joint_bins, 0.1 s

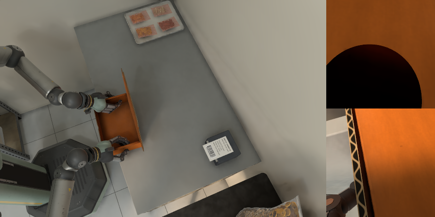R joints 11 38 -67 121 46 -63 -54, 487 -122 814, 74 6 -67, 8 98 17, 14, tips 0 -15 143, 23 18 146, 0 16 145, -23 14 145. L joints 17 35 -66 113 31 -67 -51, 522 109 793, 70 -3 -71, 4 100 1, 3, tips 0 20 144, 23 0 144, 0 -1 145, -23 -1 144. Torso joints 748. Base. Camera 546 -430 1929, 14 35 -93, 92 -39 0

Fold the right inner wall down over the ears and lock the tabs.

126 130 131 129 121 130 135 1 128 128 128 128 128 128 128 128 128 128 128 128 128 128 128 128 128 128 128 0 128 128 128 128 128 128 128 128 128 128 128 128 128 128 128 128
